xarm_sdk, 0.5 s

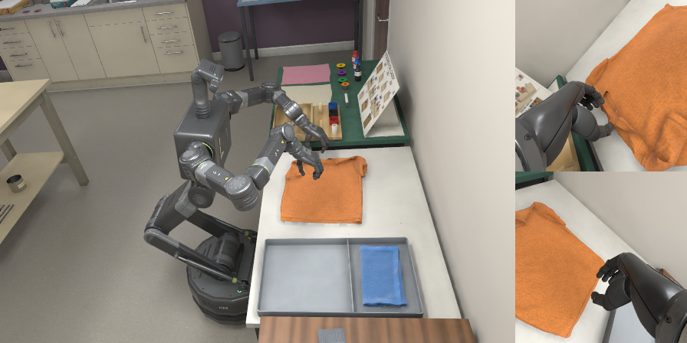R 470 -134 205, -9 -1 -100, 99 9 -9, 30, tips 15 25 124, 21 69 126, 4 69 125, -12 70 122, -28 72 109. L 472 191 87, 0 0 -100, -98 18 0, 44, tips 15 -17 124, 21 -76 125, 4 -77 125, -12 -77 121, -28 -79 109. Base. Camera 640 -1495 1305, -21 76 -61, 98 17 -13
right.set_servo_cartesian([469.9, -133.9, 205.5, -174.9, 0.1, 95.2])
right.set_gripper_position(262)
right.move_thumb(15.2, 24.6, 123.9)
right.move_index(21.1, 69.4, 125.9)
right.move_middle(4.4, 69.0, 125.1)
right.move_ring(-12.4, 70.1, 121.7)
right.move_little(-27.7, 71.7, 109.0)
left.set_servo_cartesian([472.3, 190.5, 87.4, -179.9, 0.2, -100.2])
left.set_gripper_position(390)
left.move_thumb(15.2, -17.3, 124.1)
left.move_index(20.9, -76.1, 124.9)
left.move_middle(4.0, -76.6, 125.1)
left.move_ring(-12.5, -76.8, 121.2)
left.move_little(-27.8, -78.8, 108.9)
base.move(0.0, 0.0, 0.0)

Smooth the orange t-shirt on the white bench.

right.set_servo_cartesian([469.8, -133.9, 205.5, -174.9, 0.0, 95.1])
right.set_gripper_position(263)
right.move_thumb(15.3, 24.5, 123.9)
right.move_middle(4.3, 68.9, 125.1)
right.move_ring(-12.4, 70.2, 121.7)
right.move_little(-27.9, 71.8, 109.0)
left.set_servo_cartesian([471.1, 190.7, 54.9, -179.9, 0.2, -100.2])
left.set_gripper_position(392)
left.move_thumb(15.3, -17.0, 124.1)
left.move_index(20.8, -76.2, 124.9)
left.move_middle(4.0, -76.6, 125.0)
left.move_ring(-12.4, -76.9, 121.2)
left.move_little(-27.7, -79.0, 108.9)
